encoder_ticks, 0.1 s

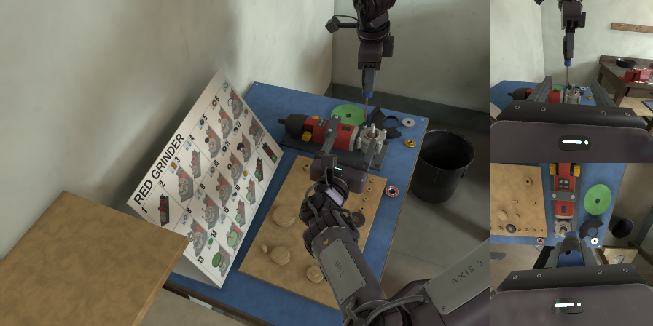R joints 114 48 -125 114 -71 11 -36, 421 -226 221, -7 -1 -100, 14 -99 0, 33. L joints 48 44 -94 94 4 40 -132, 412 -53 192, 0 -100 1, -100 0 0, 75. Torso joints 849. Base. Camera 268 607 898, 36 -55 -75, -90 -43 -12
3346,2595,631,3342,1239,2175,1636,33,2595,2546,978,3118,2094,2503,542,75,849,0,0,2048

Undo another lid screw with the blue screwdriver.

3373,2575,590,3354,1267,2169,1321,0,2596,2546,978,3119,2093,2503,543,75,848,0,0,2048
